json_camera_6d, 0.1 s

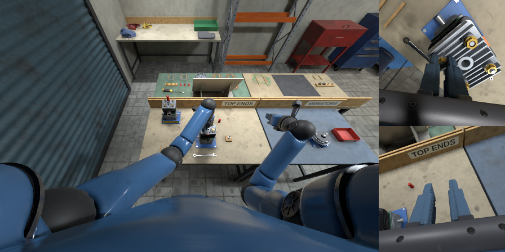R 437 -52 674, 12 -30 95, 99 13 -9, 24. L 99 19 829, 0 56 83, 78 -52 35, 13. Base. Head 0 56. Camera 907, 0 -56 -83
{"right": {"position": [0.437, -0.052, 0.674], "rotation": [0.099, -0.946, -0.308, 0.988, 0.131, -0.085], "gripper": 0.024}, "left": {"position": [0.099, 0.019, 0.829], "rotation": [-0.622, -0.647, 0.442, 0.783, -0.515, 0.349], "gripper": 0.013}, "base": [0.000, 0.000, 0.000], "head": [0.000, 0.977]}

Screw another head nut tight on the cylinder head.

{"right": {"position": [0.436, -0.052, 0.674], "rotation": [0.099, -0.946, -0.308, 0.988, 0.131, -0.085], "gripper": 0.024}, "left": {"position": [0.098, 0.019, 0.829], "rotation": [-0.610, -0.654, 0.446, 0.792, -0.507, 0.341], "gripper": 0.023}, "base": [0.000, 0.000, 0.000], "head": [-0.001, 0.976]}
